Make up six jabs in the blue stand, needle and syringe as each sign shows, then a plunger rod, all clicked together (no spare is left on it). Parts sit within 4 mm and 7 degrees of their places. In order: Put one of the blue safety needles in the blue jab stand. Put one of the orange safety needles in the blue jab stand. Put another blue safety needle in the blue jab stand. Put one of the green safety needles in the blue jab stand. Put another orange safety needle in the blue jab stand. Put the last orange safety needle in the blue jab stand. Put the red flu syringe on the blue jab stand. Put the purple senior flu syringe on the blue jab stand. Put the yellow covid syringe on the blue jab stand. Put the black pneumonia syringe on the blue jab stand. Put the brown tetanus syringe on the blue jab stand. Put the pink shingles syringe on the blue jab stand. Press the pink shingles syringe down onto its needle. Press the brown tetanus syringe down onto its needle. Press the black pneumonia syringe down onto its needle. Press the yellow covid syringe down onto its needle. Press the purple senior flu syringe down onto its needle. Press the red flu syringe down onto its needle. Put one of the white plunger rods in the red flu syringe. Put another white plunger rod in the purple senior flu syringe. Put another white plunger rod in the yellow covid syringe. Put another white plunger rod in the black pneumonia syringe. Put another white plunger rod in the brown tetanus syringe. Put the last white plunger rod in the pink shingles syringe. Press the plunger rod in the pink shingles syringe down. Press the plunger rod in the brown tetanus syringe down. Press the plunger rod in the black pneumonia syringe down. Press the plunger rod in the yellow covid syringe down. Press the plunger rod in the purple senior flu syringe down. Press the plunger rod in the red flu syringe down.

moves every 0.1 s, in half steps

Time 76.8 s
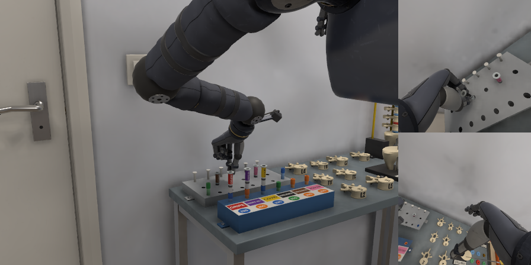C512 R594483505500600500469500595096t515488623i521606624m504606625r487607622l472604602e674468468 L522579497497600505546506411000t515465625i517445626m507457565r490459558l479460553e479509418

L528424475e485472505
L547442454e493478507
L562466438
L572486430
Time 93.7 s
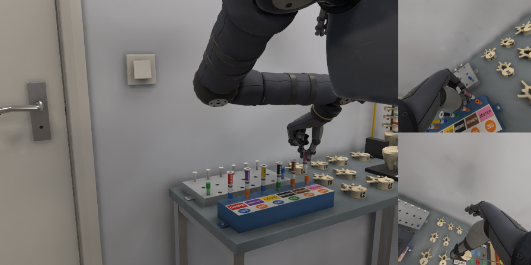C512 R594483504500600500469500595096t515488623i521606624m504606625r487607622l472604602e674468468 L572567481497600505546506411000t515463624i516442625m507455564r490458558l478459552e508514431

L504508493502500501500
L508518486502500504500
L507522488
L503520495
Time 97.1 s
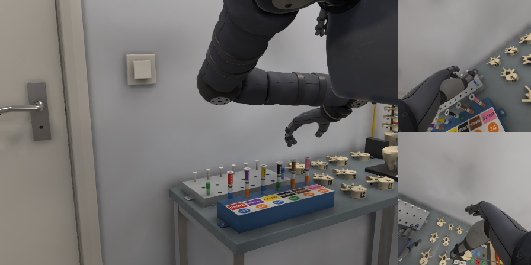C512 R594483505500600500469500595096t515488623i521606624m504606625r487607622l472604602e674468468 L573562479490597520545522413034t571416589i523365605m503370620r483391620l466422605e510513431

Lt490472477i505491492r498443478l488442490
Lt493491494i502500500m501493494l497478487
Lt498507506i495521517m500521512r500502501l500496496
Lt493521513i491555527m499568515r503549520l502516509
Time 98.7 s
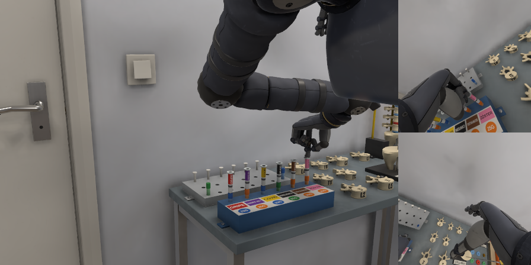C512 R594483504500600500469500595096t515488623i521606624m504606625r487607622l472604602e674468468 L573566479490597521545523414000t521456580i517451625m506456574r490460566l478461560e510515430

L499530490i500501500
hold
hold
L497528501
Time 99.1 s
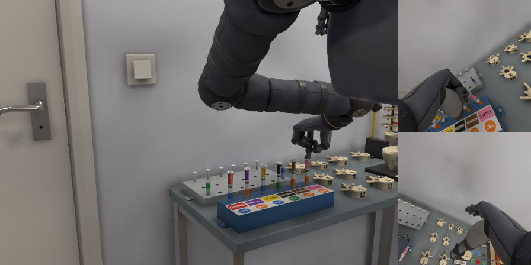C512 R594483504500600500469500595096t515488623i521606624m504606625r487607622l472604602e674468468 L573566478490597522545524414000t521456580i517451625m506456574r490460566l478461560e510516430

L498528499
Li500501500
hold
L497518501
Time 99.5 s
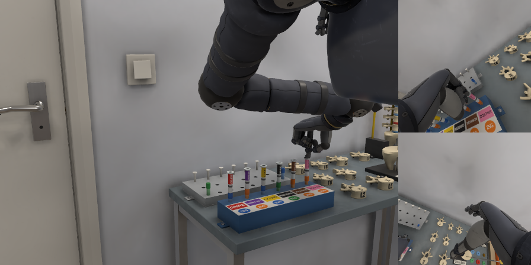C512 R594483504500600500469500595096t515488623i521606624m504606625r487607622l472604602e674468468 L573566478490597522545525414000t521456580i517450625m506456574r490460566l478461560e511516430

L497502505i501503499
L496486507i501504499e497486508
L498476503
L486474492i499500500
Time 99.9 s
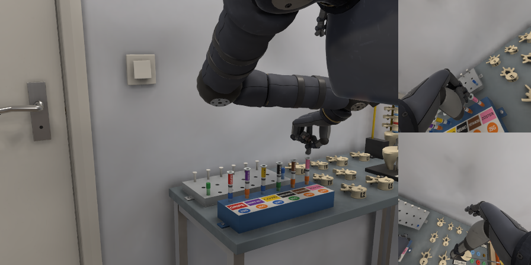C512 R594483505500600500470500595096t515488623i521606624m504606625r487607622l472604602e674468468 L573564479490597520545523413000t521456580i518453624m506456574r490460566l478461560e510514431

L458482476
L445494471i500498501
L451508477i500499500e453498485
L469518485
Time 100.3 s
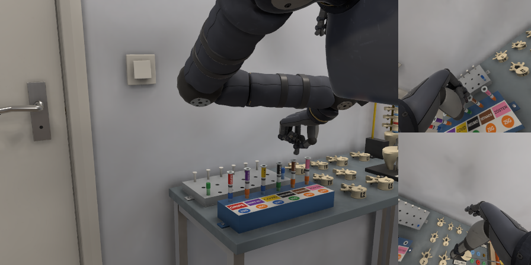C512 R593483504500600500469500595096t515488623i521606624m504606625r487607622l472604602e674468468 L562563473490597520545523413000t521456580i518454624m506456574r490460566l478461560e500513428

L488522493
L499528494
L500532496i500498501
L499528494
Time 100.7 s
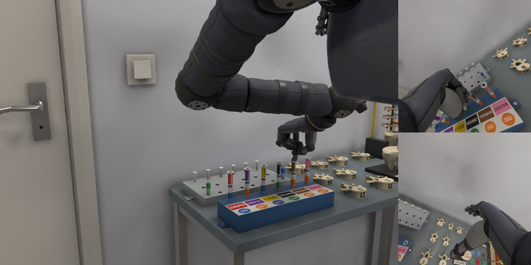C512 R594483504500600500469500595096t515488623i521606624m504606625r487607622l472604602e674468468 L562566472490597521545524414000t521456580i518454624m506456574r490460566l478461560e499515427

L499528494
Li499498501
hold
hold
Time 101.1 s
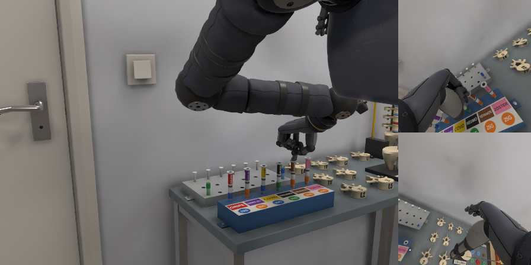C512 R594483504500600500469500595096t515488623i521606624m504606625r487607622l472604602e674468468 L562566472490597522545524414000t521456580i517452625m506456574r490460566l478461560e499516426

hold
L497510501
L498492503i500498501e499490506
L497480508i500498500e497484508
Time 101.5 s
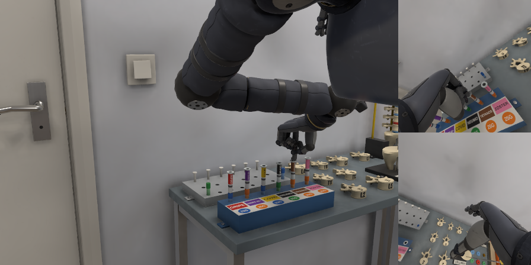C512 R594483505500600500470500595096t515488623i521606624m504606625r487607622l472604602e674468468 L562565473490597520545523413000t521456580i517451625m506456574r490460566l478461560e499515427

L494472501i500499500e494486506
L473478483i500501500e471490494
L450488471e449492480
L446502473e449494475
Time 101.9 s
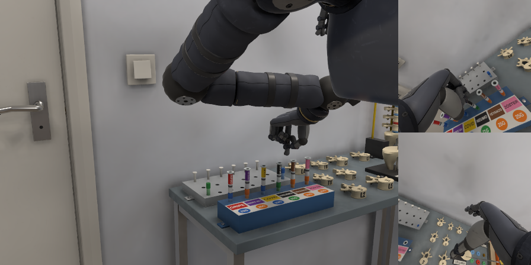C512 R594483504500600500469500595096t515488623i521606624m504606625r487607622l472604602e674468468 L555562469490597520545523413000t521456580i517452625m506456574r490460566l478461560e493512426

L458514481e463498479
L479522489
L495524497
L502528497
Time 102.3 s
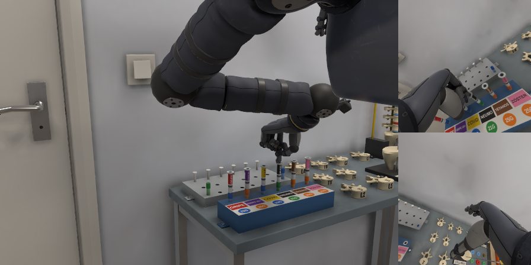C512 R594483505500600500469500595096t515488623i521606624m504606625r487607622l472604602e674468468 L550566467490597520545522413000t521456580i517452625m506456574r490460566l478461560e488513422

L501532494
L500530493
L497530493
Li501505499
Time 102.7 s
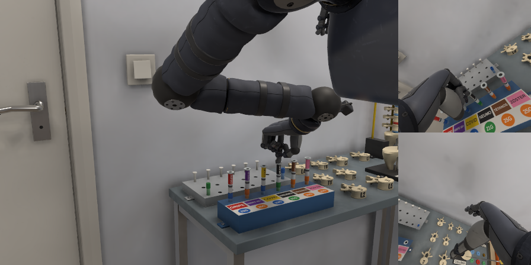C512 R594483504500600500469500595096t515488623i521606624m504606625r487607622l472604602e674468468 L551566467490597523545525414000t521456580i516447626m506456574r490460566l478461560e488514421

hold
Li501507498
Li501504499
Li501504499
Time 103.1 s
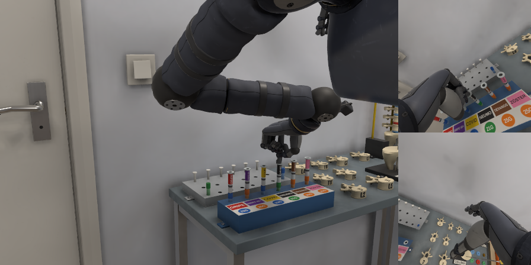C512 R594483504500600500470500595096t515488623i521606624m504606625r487607622l472604602e674468468 L551566467490597523545525414000t521456580i517450625m506456574r490460566l478461560e488514421

Li501505499
hold
Li501507498
L498526496
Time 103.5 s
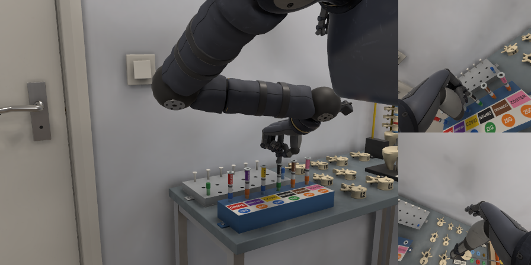C512 R594483504500600500470500595096t515488623i521606624m504606625r487607622l472604602e674468468 L551566467490597523545525414000t521456580i517450625m506456574r490460566l478461560e488514421

L498512499i501507497
L497494501i500505498
L499482502i500505498e499484509
L496472500i499497501
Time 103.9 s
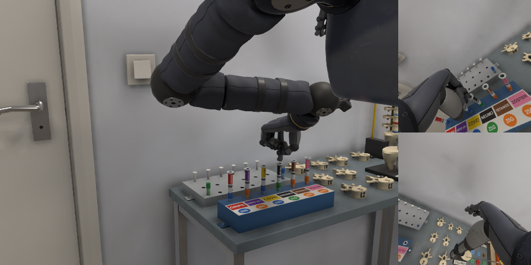C512 R594483505500600500469500595096t515488623i521606624m504606625r487607622l472604602e674468468 L550564467490597520545523413000t521457580i518456623m506456574r490460566l478461560e487513422

L475478484i499496502
L450488471
L447502472
L459514479
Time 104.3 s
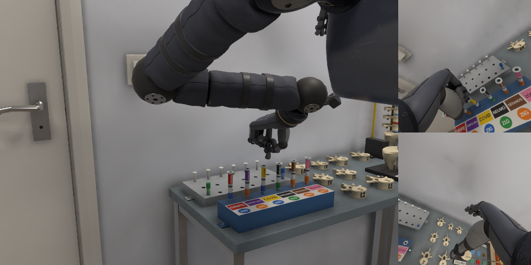C512 R593483504500600500469500595096t515488623i521606624m504606625r487607622l472604602e674468468 L541562462490597520545523413000t521456580i517452624m506456574r490460566l478461560e479511418

L479522489e483498485
L495524497
L501528498
L501532494
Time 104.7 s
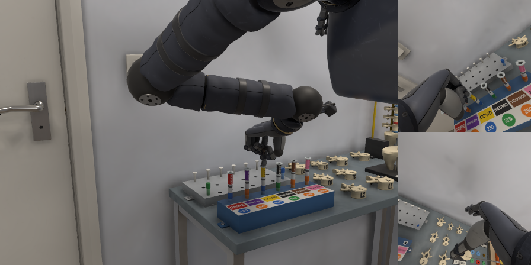C512 R594483504500600500470500595096t515488623i521606624m504606625r487607622l472604602e674468468 L540566461490597521545523414000t521456580i517452624m506456574r490460566l478461560e477511415

L499528490i500499500
hold
L497528498i500499500
Li500497501
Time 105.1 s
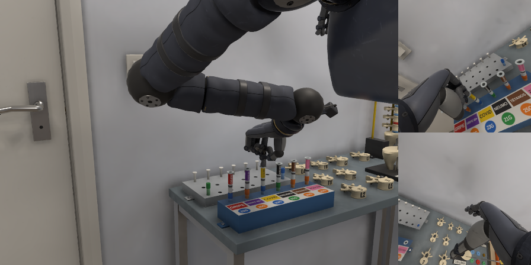C512 R594483504500600500469500595096t515488623i521606624m504606625r487607622l472604602e674468468 L540566461490597522545525414000t521456580i517449625m506456574r490460566l478461560e477512415

Li501503499
Li501505499
hold
hold
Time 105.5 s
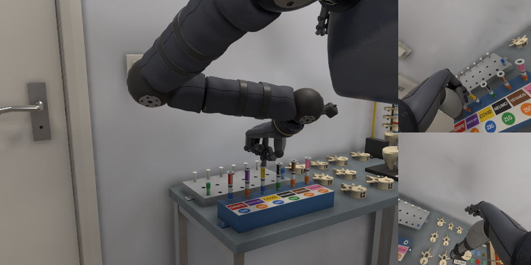C512 R594483504500600500470500595096t515488623i521606624m504606625r487607622l472604602e674468468 L540566461489597522545525414000t521456580i517450625m506456574r490460566l478461560e477512415

L499510502i501504498
L499492502
L500482504i500502499e497488508
L494472501i499499501e493482507
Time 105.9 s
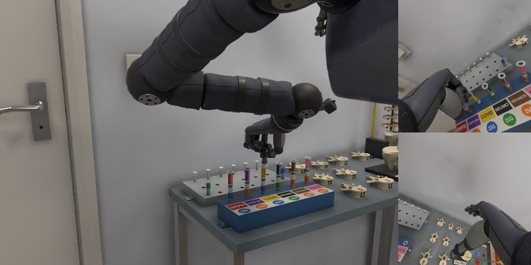C512 R594483505500600500469500595096t515488623i521606624m504606625r487607622l472604602e674468468 L540564461490597520545522413000t521456580i518454623m506456574r490460566l478461560e477511415

L472478485i499498501e472482485
L449488473e452480463
L446504473e454484460
L459514479e466492467
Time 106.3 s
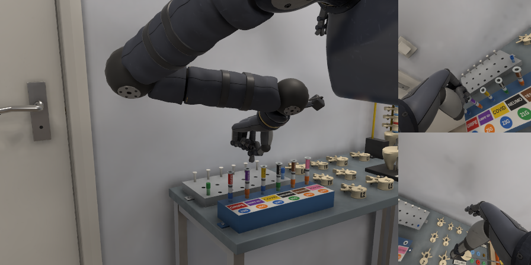C512 R593483504500600500469500595096t515488623i521606624m504606625r487607622l472604602e674468468 L530563456490597520545523413000t521456580i517453624m506456574r490460566l478461560e469507410

L479520489e484500481
L495524497
L501530498
L500530496
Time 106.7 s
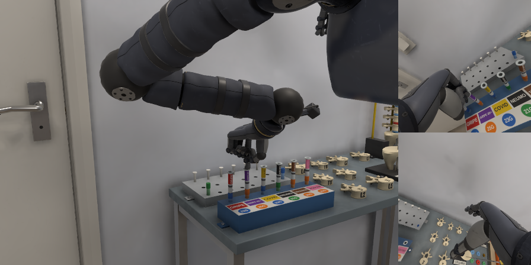C512 R594483504500600500469500595096t515488623i521606624m504606625r487607622l472604602e674468468 L529567456490597521545523414000t521456580i517454624m506456574r490460566l478461560e467508407

L500526493i500501500
L499524494i500501500
hold
Li499495502
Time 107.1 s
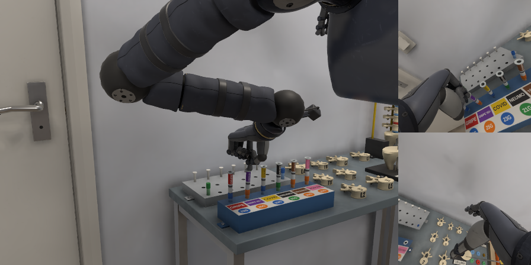C512 R594483504500600500469500595096t515488623i521606624m504606625r487607622l472604602e674468468 L529567455490597522545524414000t521456580i518458623m506456574r490460566l478461560e467509407

L497518498
L496504500i499494502
L496488502i499493502
L498478503i499493502e499486509
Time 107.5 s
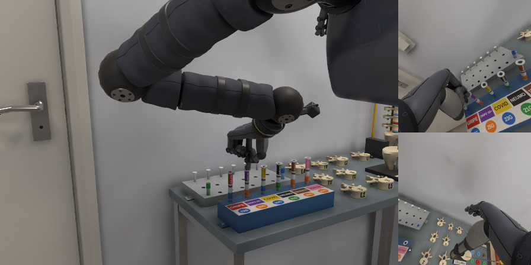C512 R594483505500600500470500595096t515488623i521606624m504606625r487607622l472604602e674468468 L528565455490598520545522413000t521456580i517453624m506456574r490460566l478461560e467508406

L496472500i499495501
L473478486i499498501
L450490471
L445502471i500499500
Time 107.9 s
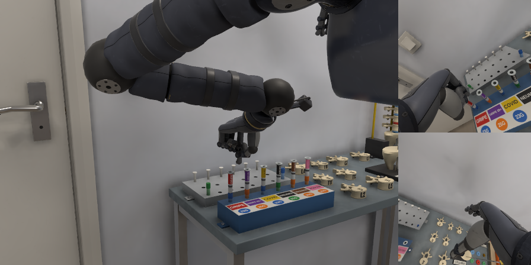C512 R594483504500600500470500595096t515488623i521606624m504606625r487607622l472604602e674468468 L521562452490597520545522413000t521456580i517452625m506456574r490460566l478461560e462504402

L457512478e472484461
L479520489e488494481
L495524497e501506494
L501530498e506512499
